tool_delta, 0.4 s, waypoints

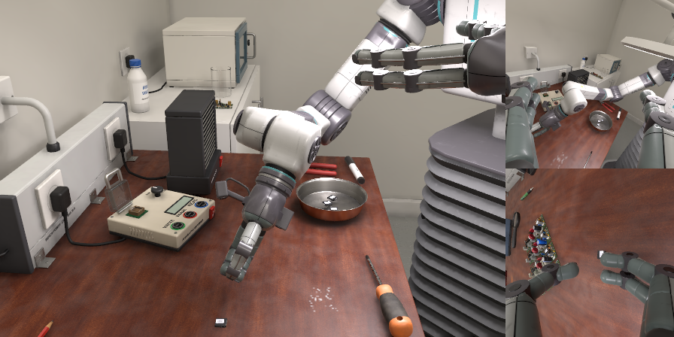R -37 442 565, -44 71 -56, -5 60 80, 24, tips 0 -21 129, 12 20 130, -12 20 130. L 181 94 514, -47 7 88, 86 -20 48, 126, tips 0 75 145, 12 -74 147, -12 -74 147. Camera 508, 0 42 91, 100 1 0

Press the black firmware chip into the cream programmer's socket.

R497503515477484499501t500500500i500500500m500500500 L500500500500500500500
